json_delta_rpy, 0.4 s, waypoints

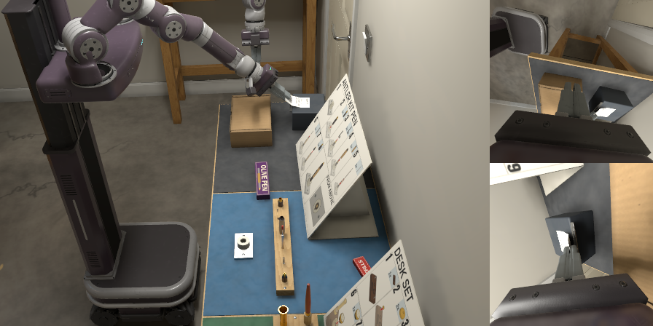R 617 36 102, 75 -3 -66, -66 3 -75, 0. L 519 185 143, 0 -28 -96, 100 1 0, 4. Base. Camera 567 -1591 1153, -5 77 -63, 100 2 -6

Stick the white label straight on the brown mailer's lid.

{"right": {"position": {"x": -26.7, "y": -1.2, "z": 46.5}, "rotation": {"roll": -0.2, "pitch": -2.8, "yaw": 1.4}, "grip": 0.01}, "left": {"position": {"x": -0.7, "y": 0.1, "z": 0.5}, "grip": 0.08}}
